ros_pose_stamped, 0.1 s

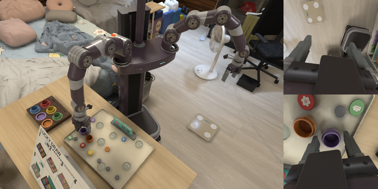R 257 -541 31, 7 -6 -100, -66 -75 0, 63. L 398 502 193, 0 0 -100, 0 -100 0, 94. Base. Camera 933 -576 1023, -58 37 -73, 48 87 7
right_pose: {position: {x: 0.2569, y: -0.5413, z: 0.0310}, orientation: {x: 0.934, y: -0.354, z: 0.042, w: 0.016}}
right_gripper: {position: 0.0627}
left_pose: {position: {x: 0.3981, y: 0.5024, z: 0.1931}, orientation: {x: 1.000, y: 0.000, z: -0.001, w: 0.000}}
left_gripper: {position: 0.0940}
base: {forward: 0.0000, left: 0.0000, turn_left: 0.000}

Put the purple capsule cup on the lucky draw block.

right_pose: {position: {x: 0.2567, y: -0.5414, z: 0.0292}, orientation: {x: 0.934, y: -0.354, z: 0.042, w: 0.017}}
left_pose: {position: {x: 0.3982, y: 0.5025, z: 0.1929}, orientation: {x: 1.000, y: 0.000, z: -0.001, w: 0.000}}
